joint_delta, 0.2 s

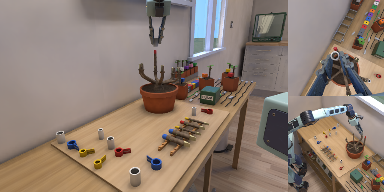R joints 27 50 56 74 114 -59 58, 742 -13 342, 45 -17 -87, -35 -94 0, 22. Torso joints 423. Camera -50 416 376, 86 -38 -33, -42 -91 -4

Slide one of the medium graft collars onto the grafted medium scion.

R489518495469497496485498
